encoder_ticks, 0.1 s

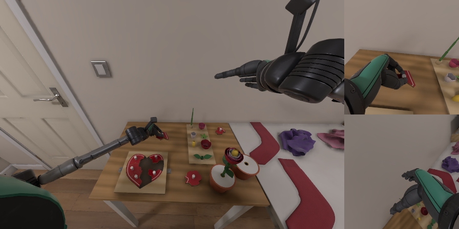R joints 83 49 -61 130 -147 83 -36, 517 -64 457, 63 68 -39, 71 -70 -6, 96, tips 15 -12 123, 21 106 124, 4 106 125, -13 107 122, -28 104 102. L joints 21 52 -38 107 17 -45 99, 548 213 78, 35 -53 -77, -83 -56 1, 3, tips 15 -32 125, 17 -57 126, 6 -44 67, -10 -42 59, -22 -40 54. Torso joints 311. Camera 113 23 580, 76 21 -61, 26 -97 -2
2991,2603,1353,3528,378,2990,1636,96,15,-12,123,21,106,124,4,106,125,-13,107,122,-28,104,102,2284,2638,1619,3261,2243,1536,3175,3,15,-32,125,17,-57,126,6,-44,67,-10,-42,59,-22,-40,54,311

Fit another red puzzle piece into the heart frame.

2991,2603,1352,3528,378,2991,1636,96,15,-12,123,21,106,124,4,106,125,-13,107,122,-28,104,102,2285,2702,1588,3289,2343,1623,3082,0,16,-39,123,17,-51,124,6,-44,66,-10,-41,59,-21,-40,54,311
